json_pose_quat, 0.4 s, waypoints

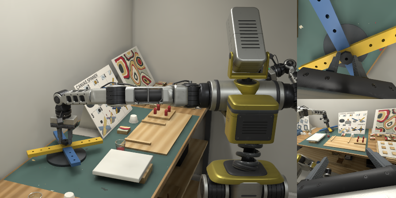R 465 -139 275, 0 94 -34, 99 4 11, 110. L 148 760 82, 0 0 -100, 22 98 0, 34. Base. Camera -1421 424 877, 94 -2 -35, -2 -100 1
{"right": {"position": [0.465, -0.139, 0.275], "rotation": [0.381, -0.545, -0.612, -0.427], "gripper": 0.110}, "left": {"position": [0.148, 0.760, 0.082], "rotation": [0.000, -0.109, -0.994, 0.000], "gripper": 0.034}, "base": [0.000, 0.000, 0.000]}

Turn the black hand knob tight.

{"left": {"rotation": [0.000, -0.537, -0.844, 0.000], "gripper": 0.024}}
